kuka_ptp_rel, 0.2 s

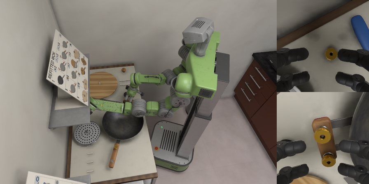R joints -44 -12 85 46 49 -144 12, 432 94 118, 19 -1 -98, 7 100 0, 41, tips 19 -29 131, 18 28 131, -18 28 131, -18 -28 131. L joints 14 23 54 23 34 -81 93, 746 313 73, 54 -5 -84, -10 -100 0, 36, tips 18 26 130, 18 -26 131, -18 -26 130, -18 26 131. Torso joints 663. Base. Camera 133 952 1327, 16 -61 -78, -96 -29 2

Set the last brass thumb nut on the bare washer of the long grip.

R: PTP_REL {A1 -0.10, A2 -0.07, A3 0.09, A4 0.01, A5 -0.02, A6 -0.05, A7 0.10}
R: GRIP(40.3)
L: PTP_REL {A1 -1.95, A2 7.67, A3 -7.27, A4 -3.43, A5 -2.90, A6 4.43, A7 0.80}
L: GRIP(36.1)
